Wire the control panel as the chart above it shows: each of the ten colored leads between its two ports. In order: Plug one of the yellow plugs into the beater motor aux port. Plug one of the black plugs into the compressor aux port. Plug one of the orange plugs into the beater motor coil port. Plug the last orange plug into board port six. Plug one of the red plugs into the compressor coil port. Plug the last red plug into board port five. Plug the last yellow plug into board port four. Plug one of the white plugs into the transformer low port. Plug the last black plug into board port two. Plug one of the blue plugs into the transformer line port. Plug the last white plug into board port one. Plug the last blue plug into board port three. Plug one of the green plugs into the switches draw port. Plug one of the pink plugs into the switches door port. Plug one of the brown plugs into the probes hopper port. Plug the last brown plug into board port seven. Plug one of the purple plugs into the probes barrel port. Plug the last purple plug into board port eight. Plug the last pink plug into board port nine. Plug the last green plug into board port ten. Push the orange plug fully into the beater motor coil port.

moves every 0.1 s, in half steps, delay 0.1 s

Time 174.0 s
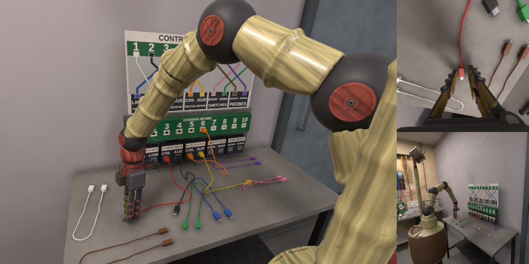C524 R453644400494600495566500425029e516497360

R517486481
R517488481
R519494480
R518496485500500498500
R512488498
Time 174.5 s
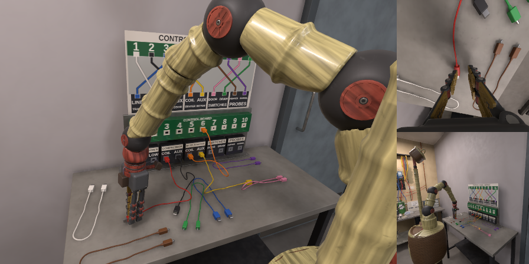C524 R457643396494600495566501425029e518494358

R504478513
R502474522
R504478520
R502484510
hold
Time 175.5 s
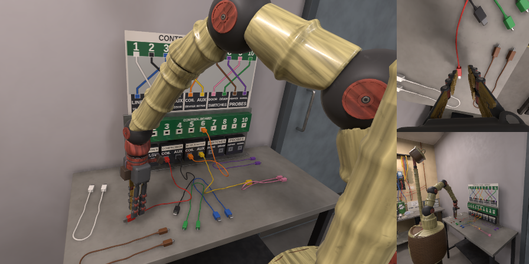C524 R458638399495600495566500425029e519493358

R482506501506502497500
R482514501505502495500
R486522501
R490520502502500498500
R498518500
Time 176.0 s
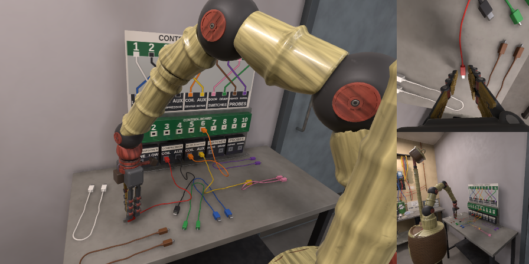C524 R453643400498600498565500424029e514498359

R502510500
R502504498
R498496502
R494490509
R490488514
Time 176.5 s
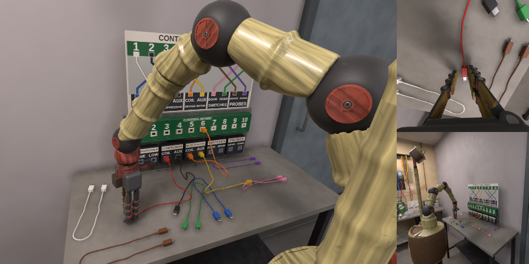C524 R452645400499600499565500424029e513499360

R488488514
R488490514
R489492516
R488498514
R490496514
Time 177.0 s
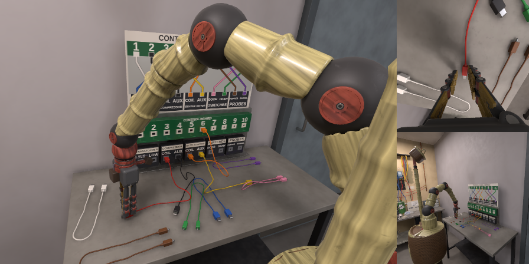C524 R449643404499600499565500424029e512501361

R499486506
R512476500500500502500
R525470493497500507500
R533472492496500509500
R527482493495500507500
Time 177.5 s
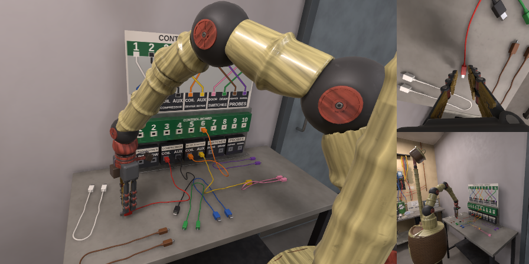C524 R450639405496600497565501424029e516497361

hold
hold
hold
hold
hold
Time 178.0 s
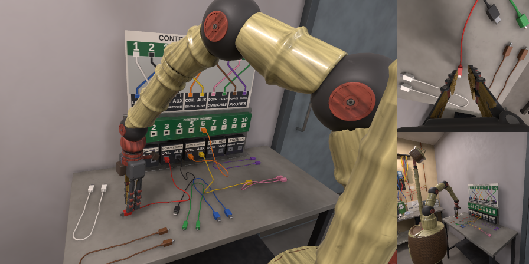C524 R452639405494600496565500424029e517496361

R506494499
hold
hold
hold
R500498500502502498496
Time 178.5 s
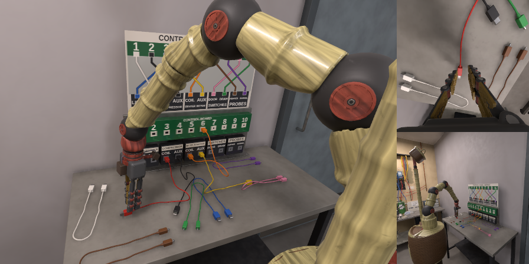C524 R453638405494600496565500424029e517496361

R498500500502506498500
R494508501503512495500
R492514501505518493500
R492522501505518493500
R496526501505514493500
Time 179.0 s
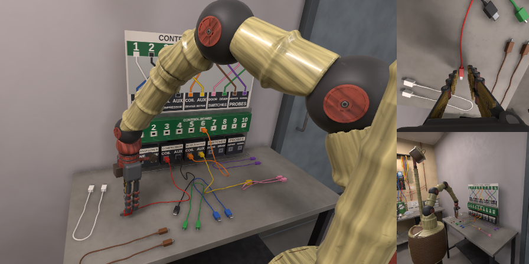C524 R450642406499600499556500417025e513499361

R500524500503508495500
R502518500
R502510500
R504506497
hold
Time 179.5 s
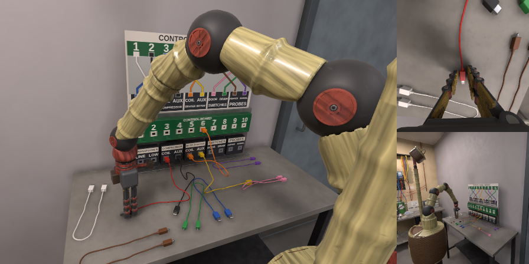C524 R450647406501600500553500415025e511503362

hold
R502496500500500502475
hold
hold
hold
hold
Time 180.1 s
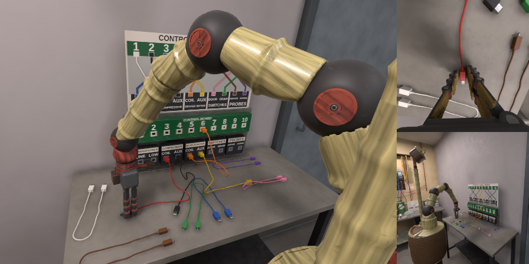C524 R450647406500600500553500415020e511503362

hold
hold
hold
hold
hold
